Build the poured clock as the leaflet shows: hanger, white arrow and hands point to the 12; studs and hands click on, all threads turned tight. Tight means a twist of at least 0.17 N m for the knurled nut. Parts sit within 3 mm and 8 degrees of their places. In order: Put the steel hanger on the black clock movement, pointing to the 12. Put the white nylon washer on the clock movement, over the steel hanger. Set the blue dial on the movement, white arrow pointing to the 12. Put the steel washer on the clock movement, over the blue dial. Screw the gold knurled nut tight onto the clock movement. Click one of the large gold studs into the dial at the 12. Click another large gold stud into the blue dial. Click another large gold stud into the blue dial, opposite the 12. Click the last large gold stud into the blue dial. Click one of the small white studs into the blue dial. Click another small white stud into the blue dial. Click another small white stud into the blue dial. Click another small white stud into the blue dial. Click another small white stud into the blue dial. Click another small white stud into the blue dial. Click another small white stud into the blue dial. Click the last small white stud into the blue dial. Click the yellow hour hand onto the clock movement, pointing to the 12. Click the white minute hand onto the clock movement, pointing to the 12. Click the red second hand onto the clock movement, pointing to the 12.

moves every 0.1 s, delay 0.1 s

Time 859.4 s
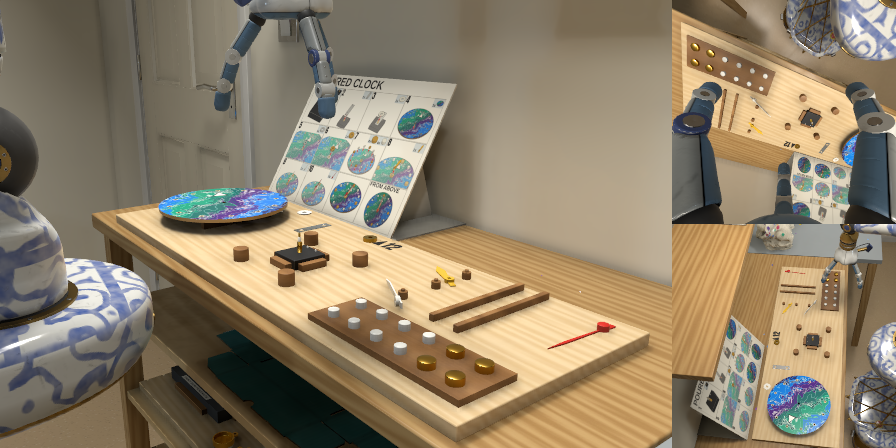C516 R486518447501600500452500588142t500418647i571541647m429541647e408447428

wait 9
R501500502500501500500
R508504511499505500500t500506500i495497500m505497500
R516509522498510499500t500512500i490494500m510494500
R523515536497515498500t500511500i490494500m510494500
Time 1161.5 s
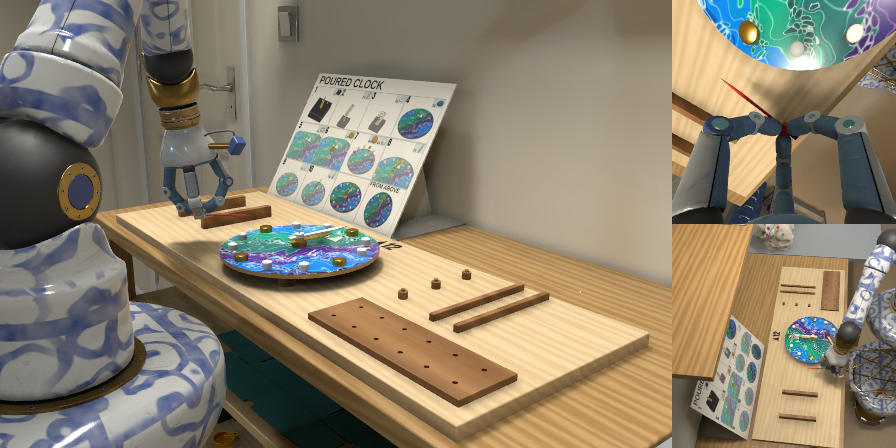C516 R443571514512599512422517440009t500488632i511506631m489506631e449464439

R500511500
hold
hold
hold
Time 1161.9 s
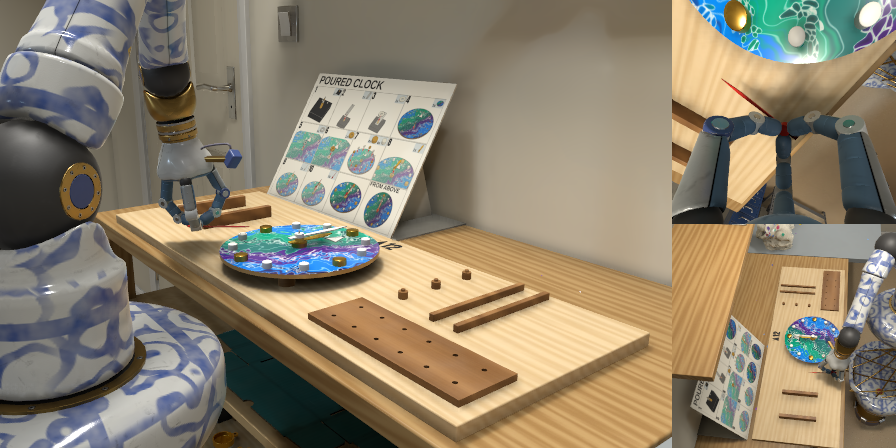C516 R443575514512599512422517440009t500488632i511506631m489506631e449466442

hold
R499506500t501507495i486494490e496502503
R498513501
R498517501
R499517500
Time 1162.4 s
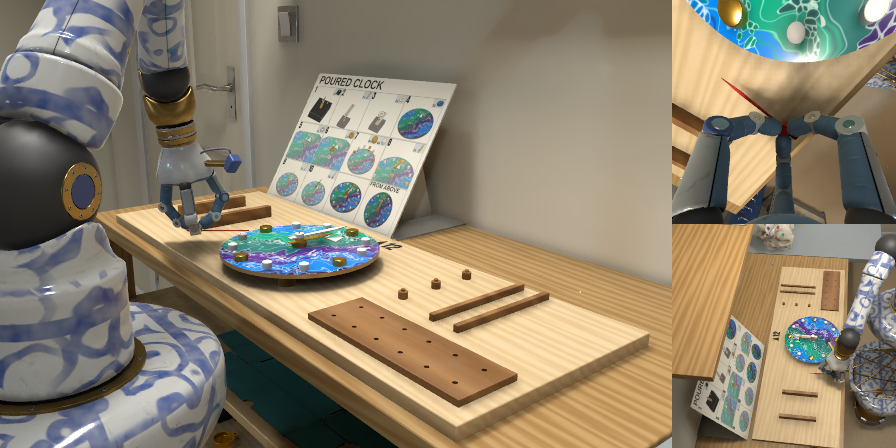C516 R442577514512599512422517440009t500488632i511506631m489505631e448467444

R500513499
R500507500
hold
hold
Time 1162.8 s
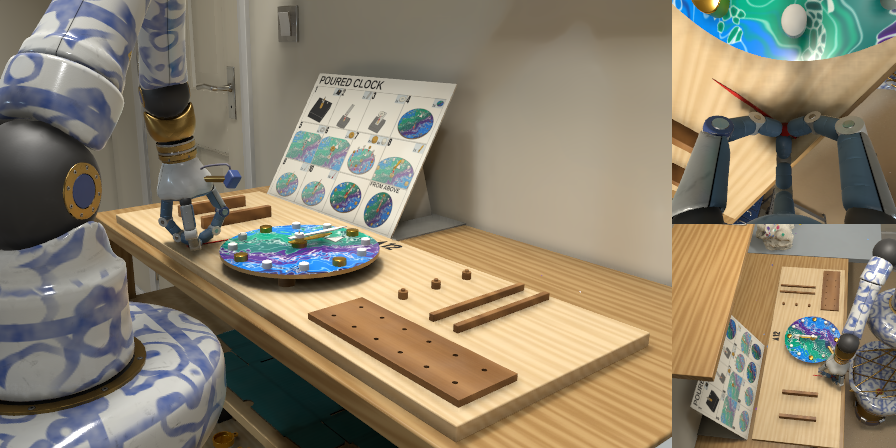C516 R442583514512599512422517440008t500489631i511507632m489506632e448469446

hold
Rt500503498i493496495m507497495
Rt500500499i499500500m501500500
Rt500499500i501500500m499500500
Rt500498500i502501500m498501500
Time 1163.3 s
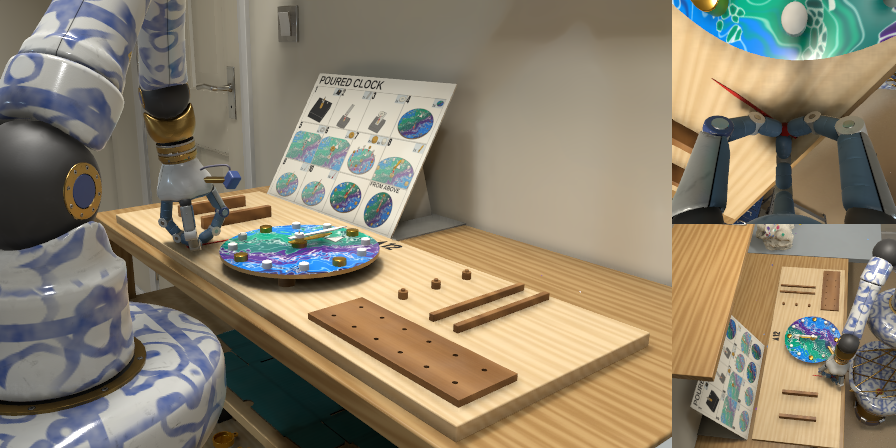C516 R442583514512599512422517440009t500488631i511507632m489506632e448469446

Rt500498500i502501500m498501500
Rt500497500i502502500m497502500
Rt500495500i504502500m496503500
Rt500495501
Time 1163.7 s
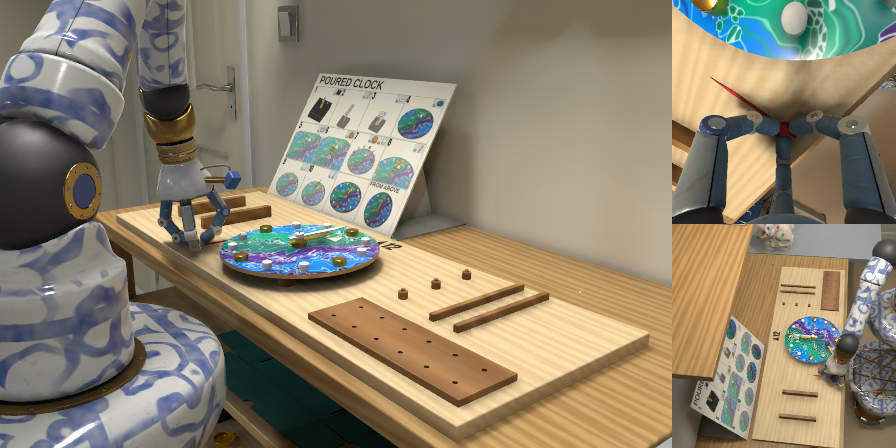C516 R442583514512599512422517440014t500486631i513508632m486507632e448469446

hold
Rt500498501i502501501
R500497500
R500492500
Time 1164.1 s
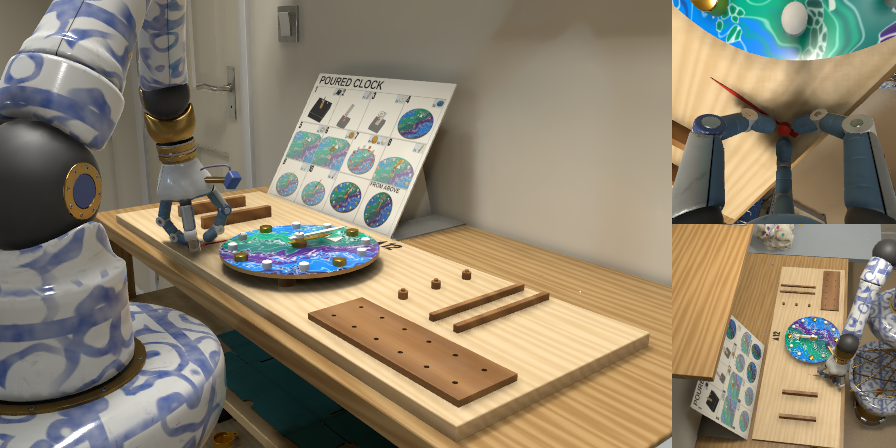C516 R442583514512599512422517440022t500481632i516510632m483509632e448469446

R500483500
R500473500
R500469499498501501500
R499472499495502503500
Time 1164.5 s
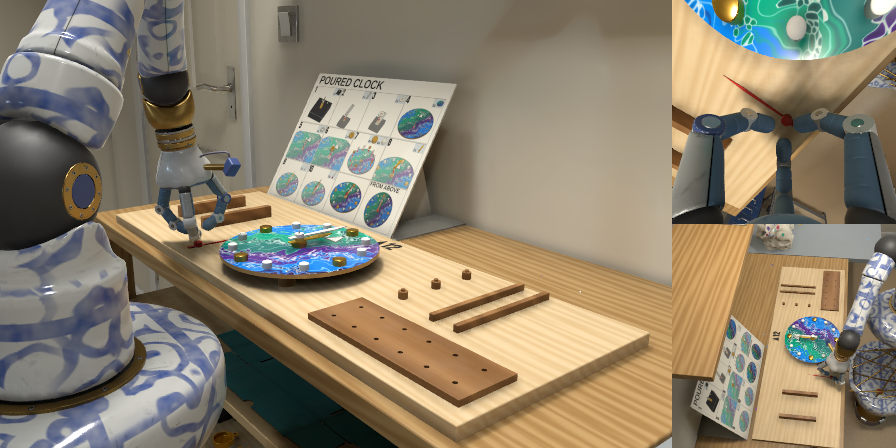C516 R442576514512599512422517440023t500480632i517510633m483509632e448466443

R499481500494503504500
R499491500
hold
hold
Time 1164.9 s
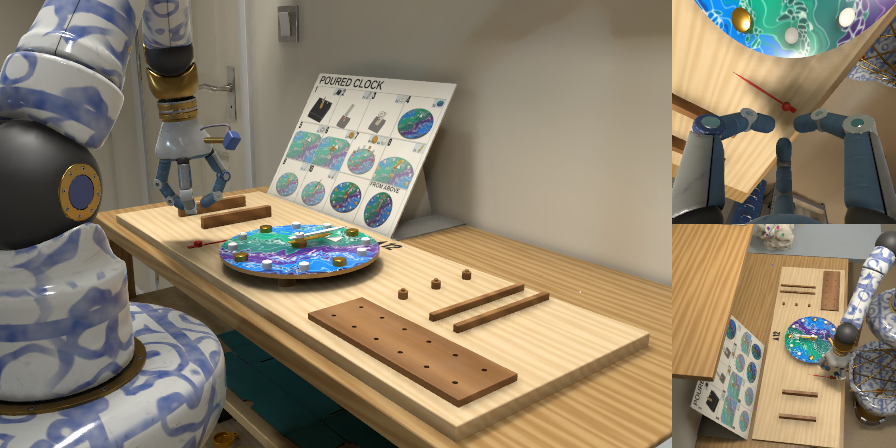C516 R442568514508599506420510442023t500480632i517510633m483509632e450465441

hold
R500512500500503500500
R500524499500505500500
R500532500500504500500
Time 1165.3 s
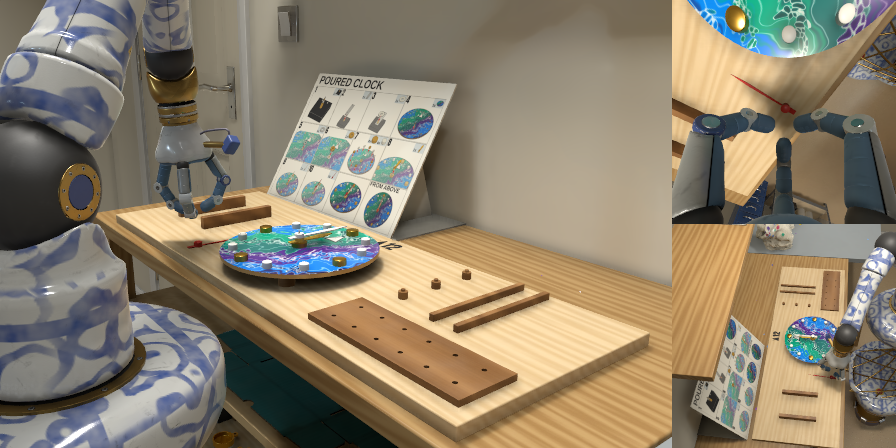C516 R441571514508599506418510444023t500480632i517510633m483509632e450466442

R500532499
R499525499
R500515499
R500506500
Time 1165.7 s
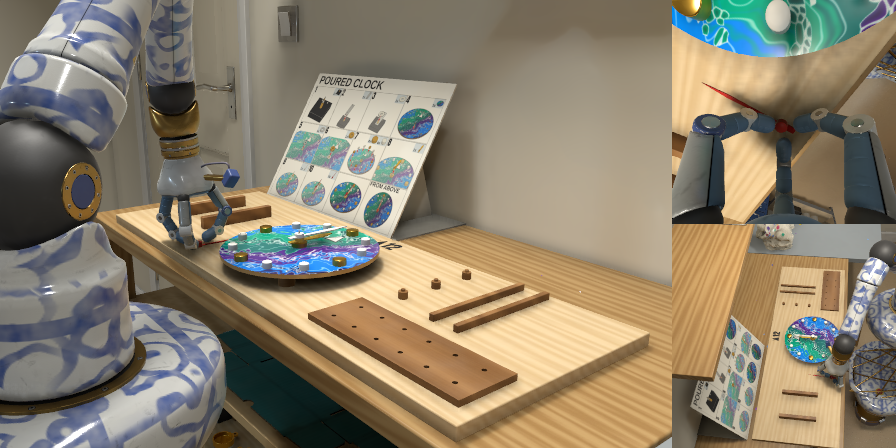C516 R441583514508600505417510446023t500480632i517510633m483509632e450470448

hold
Rm499501501
hold
Rt500503501i498499501m501500501
Rt500505501i496498501m504498501
Rt500505500
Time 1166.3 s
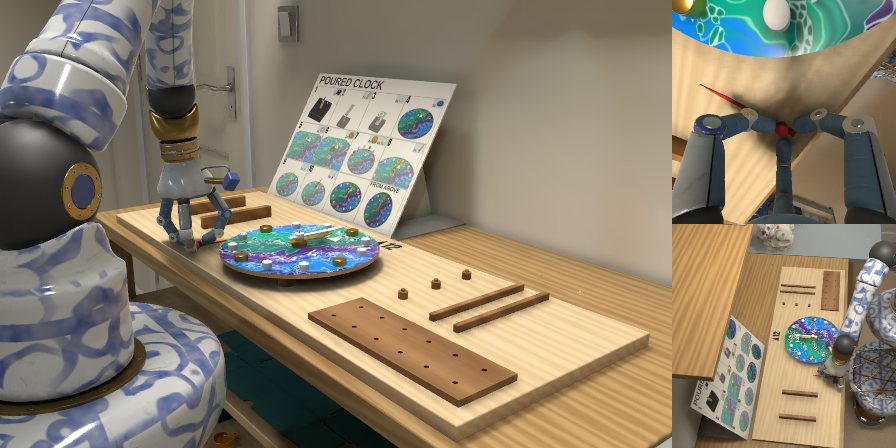C516 R441583514508599506417510446021t500482632i516509632m484509632e450471448

Rt500504500i496497500m504498500
Rt500504500i496497500m504498500
Ri498499500m500500501
Rt500504500i501500500
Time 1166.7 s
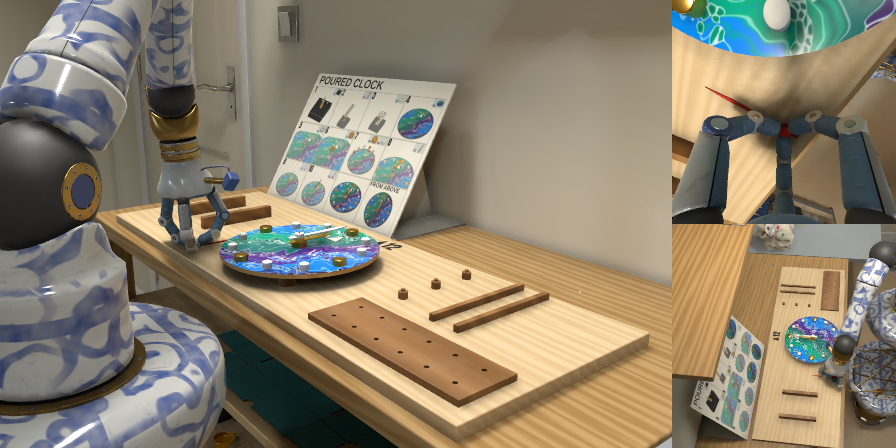C516 R441583514509599506417510446011t500487632i512507633m488507633e450471448

Rt500502498i495497497m505497497
Rt500505496i490494493m510494493
Rt500507494i486492489m514492489
Ri487493491m513493491
R501497500
R501492500t500507496
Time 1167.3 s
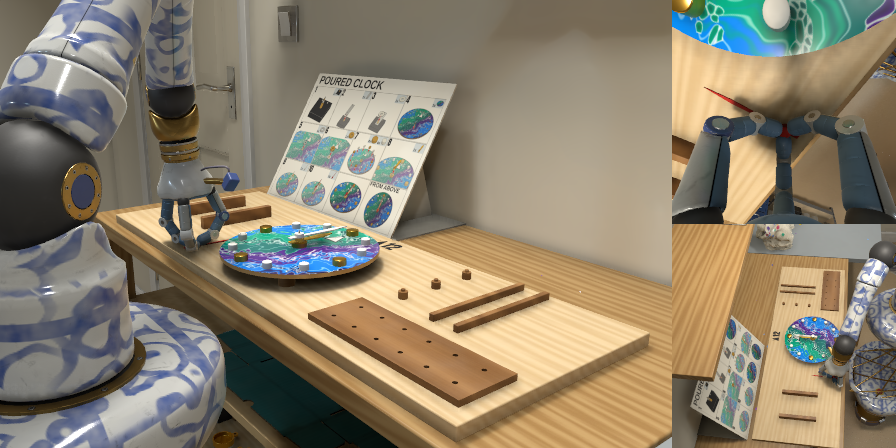C516 R441583514508599506417510446009t500489631i511506632m489506632e450471448

R500486500i487493490
R500482500
R503473499
R509467496
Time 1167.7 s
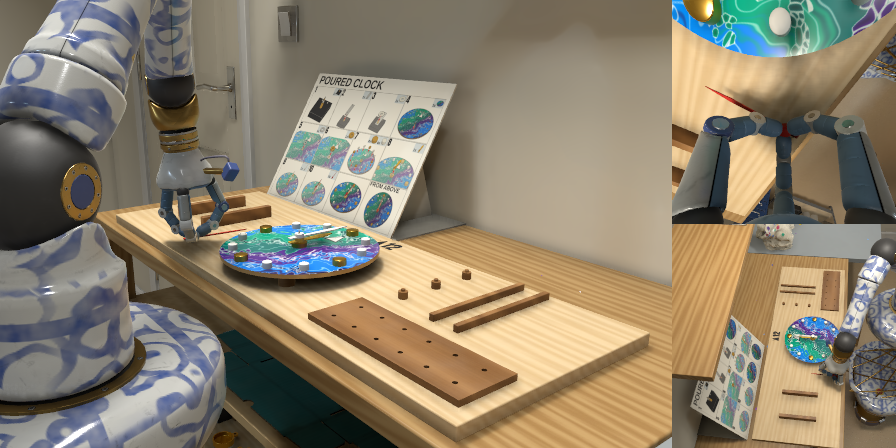C516 R441578514509599506417510446008t500489631i511506632m489506632e450469446

R524471490
R540482484500499500500
R548492480
R550497478500498499500
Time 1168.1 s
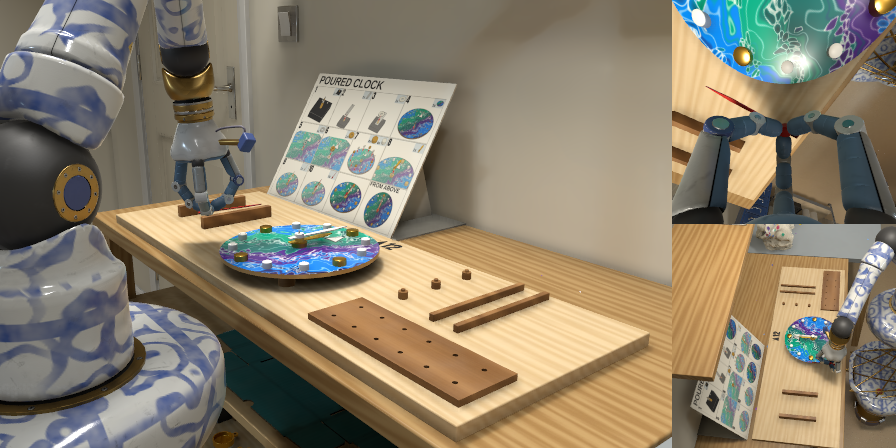C516 R451567510509599506417511445008t500489631i511506632m489506632e453463437

R551500478
R551500478500498499500
R547500480
R540501482500498500500
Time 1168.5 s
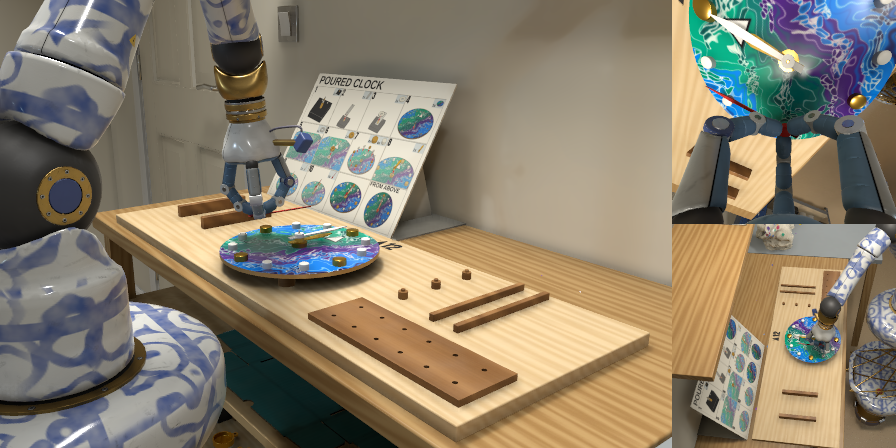C516 R472567500509599507419512443008t500489631i511506632m489506632e460460428

R529504488e507499495
R519506492500499499500e504501499
R508504496e502501500
hold
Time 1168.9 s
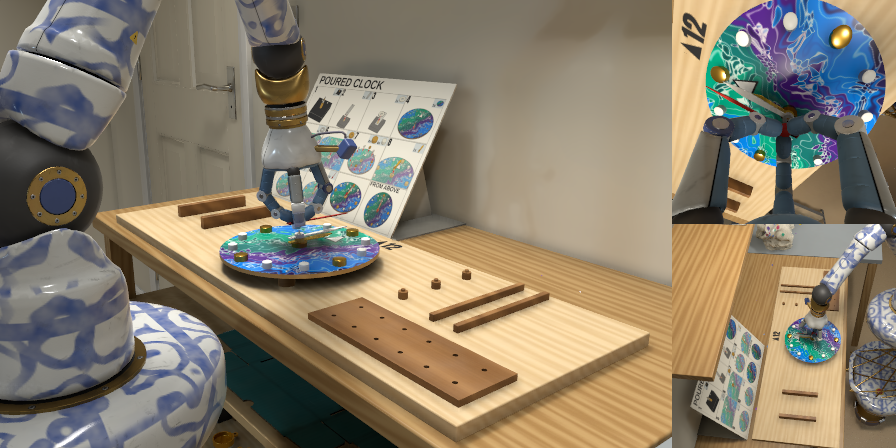C516 R485568494509599507420512441008t500489631i511506632m489506632e464459425

R501500500
R500500500
Rt500506496i486494490m513494490
R498502500502500501500
R497504500503501503500
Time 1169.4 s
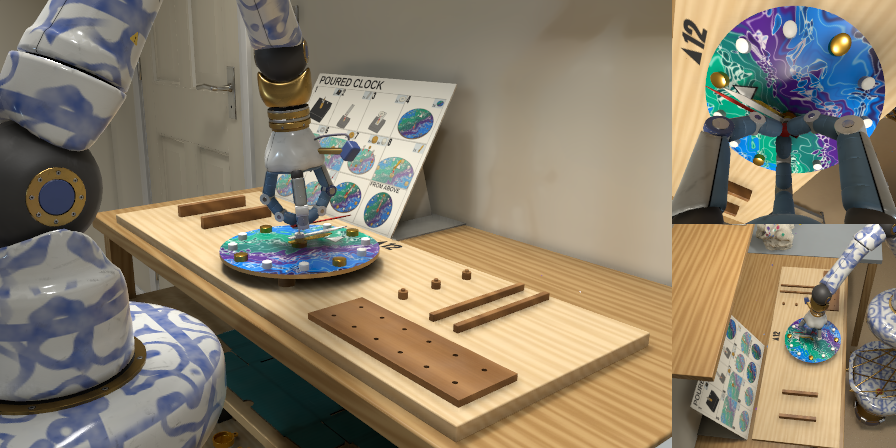C516 R486569493510599507420512441008t500489631i511506632m489506632e464460425

R498504499503501502500
R499504500
R500504500
R500503500
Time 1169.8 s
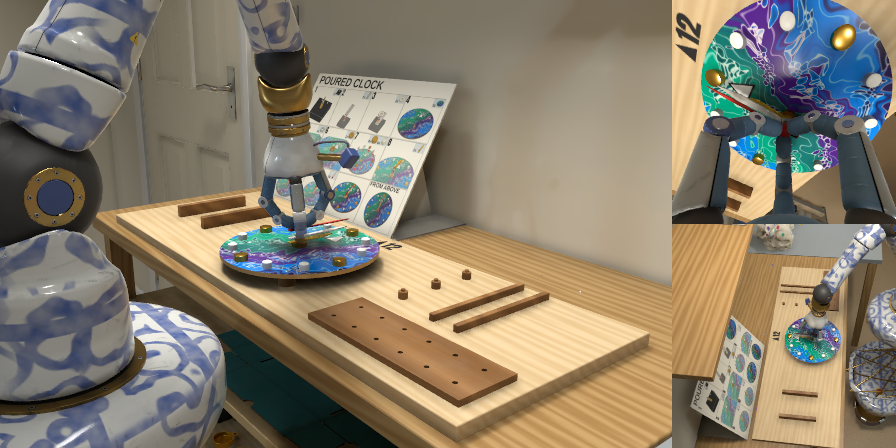C516 R485570494508599511419513442008t500489631i511506632m489506632e464460424

hold
hold
hold
R500501500
R500502500
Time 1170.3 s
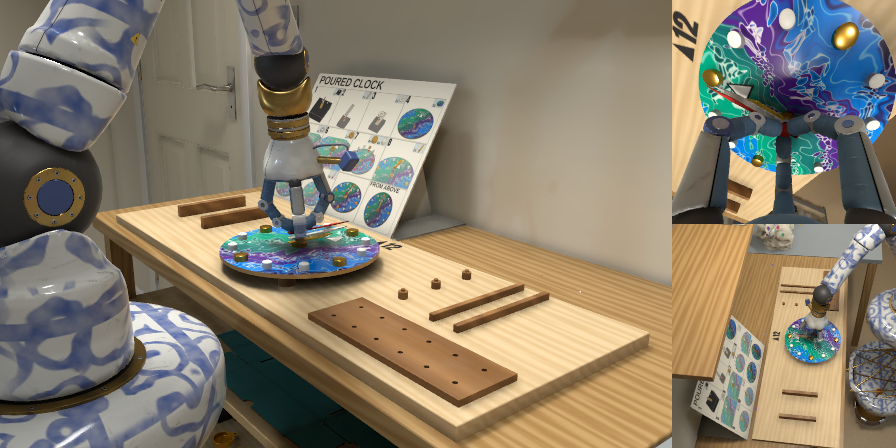C516 R485571494508599511419513442008t500489631i511506632m489506632e465460425

hold
hold
R500503500
R500505500
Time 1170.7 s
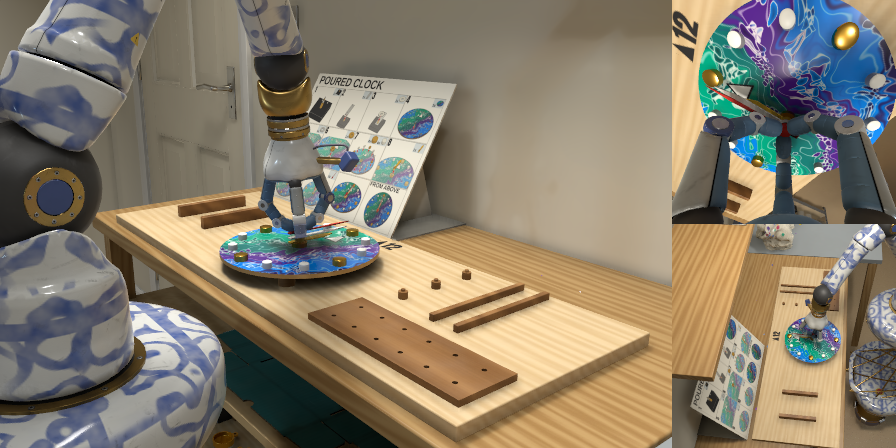C516 R485571494508599511419513442009t500489631i511506632m489506632e465460425

R500506500
R500508500
hold
R500506500
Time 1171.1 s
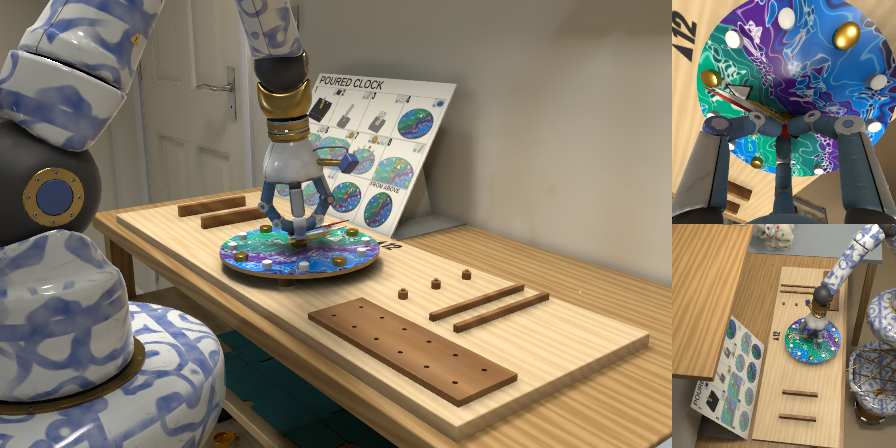C516 R485572493508599511419513442009t500489630i511506631m488506631e465460425

R500501500
R500497500t500506498i486495491m514495491
R500496500
hold
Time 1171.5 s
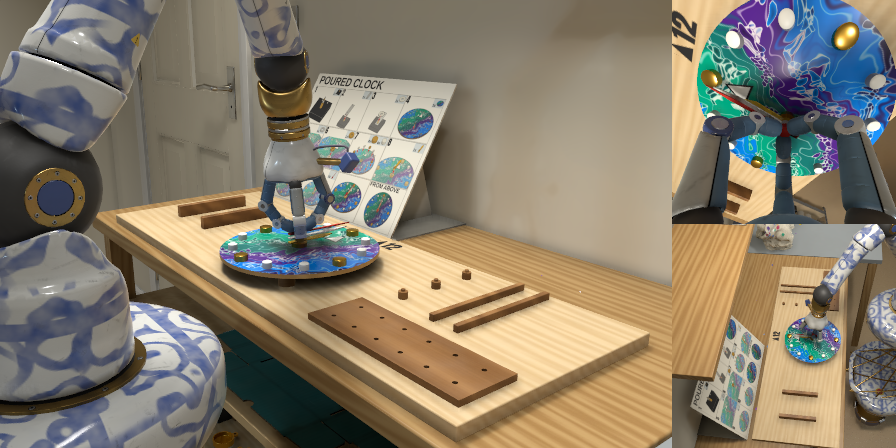C516 R485572493508599511419513442009t500489631i511506632m489506632e465460425

hold
hold
R500499500t500503498i493497495m508497495
R500500500t500499500i499500500m501500500
Ri501500500m499500500
